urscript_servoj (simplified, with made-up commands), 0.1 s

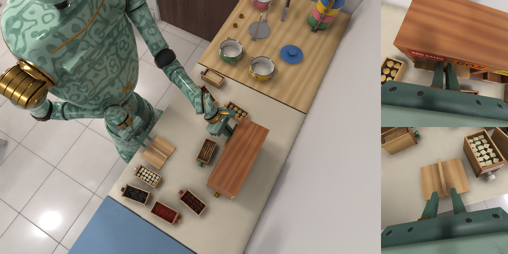R joints -27 6 -30 125 -16 -72 59, 295 -132 55, 66 -7 -75, -10 -99 1, 28. L joints 34 -8 -25 74 9 -80 52, 618 59 132, 67 0 -74, 1 -100 0, 7. Torso joints 412. Base. Camera 656 -298 1090, -20 30 -93, 86 51 -2
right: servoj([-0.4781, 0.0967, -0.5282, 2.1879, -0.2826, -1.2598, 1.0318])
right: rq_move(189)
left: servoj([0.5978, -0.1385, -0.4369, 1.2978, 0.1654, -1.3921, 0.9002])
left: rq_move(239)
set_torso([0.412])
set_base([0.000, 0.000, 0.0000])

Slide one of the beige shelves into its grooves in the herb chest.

right: servoj([-0.4790, 0.0963, -0.5288, 2.1885, -0.2835, -1.2597, 1.0320])
left: servoj([0.6405, -0.1384, -0.4367, 1.2313, 0.1578, -1.3458, 0.8958])
left: rq_move(254)
